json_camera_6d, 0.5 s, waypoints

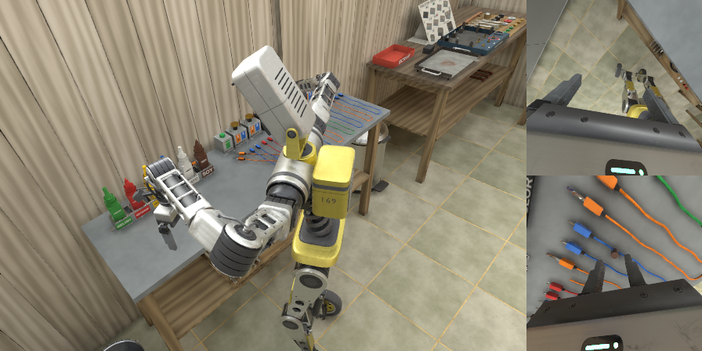R 202 -282 1887, 10 75 65, 100 -7 -6, 36. L -224 149 985, 9 75 65, 29 -65 71, 110. Base. Camera 1095, -9 -75 -65
{"right": {"position": [0.202, -0.282, 1.887], "rotation": [0.000, -0.656, 0.755, 0.995, -0.072, -0.063], "gripper": 0.036}, "left": {"position": [-0.224, 0.149, 0.985], "rotation": [-0.953, -0.125, 0.277, 0.290, -0.647, 0.706], "gripper": 0.110}, "base": [0.000, 0.000, 0.000]}

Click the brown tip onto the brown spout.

{"right": {"position": [0.205, -0.251, 1.914], "rotation": [0.002, -0.649, 0.761, 0.996, -0.068, -0.060], "gripper": 0.036}, "left": {"position": [-0.224, 0.149, 0.985], "rotation": [-0.953, -0.125, 0.277, 0.290, -0.647, 0.706], "gripper": 0.110}, "base": [0.000, 0.000, 0.000]}
